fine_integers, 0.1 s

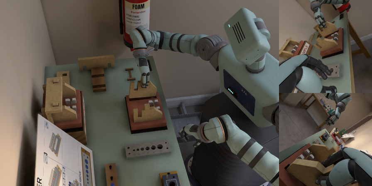R 437 -252 949, 16 16 -97, 31 93 20, 10, tips 12 27 105, 21 48 107, 6 50 105. L 441 99 972, 0 0 -100, -36 93 0, 23, tips 12 -21 104, 20 -57 105, 6 -58 105. Base. Camera 920 587 1931, -33 -60 -73, -88 48 1
43733,-25220,94877,4913,29532,2794,959,1168,2673,10483,2056,4802,10650,586,4982,10513,44105,9885,97247,-5719,30891,-42,2321,1242,-2149,10396,2020,-5707,10525,571,-5753,10521,0,0,0

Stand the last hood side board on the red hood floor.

43788,-25316,94523,6172,29475,3150,0,1438,4524,9865,1873,3724,10280,486,4237,10168,44100,9888,97245,-5720,30892,-39,2305,1289,-2085,10399,2018,-5714,10523,569,-5759,10518,-4,3,1
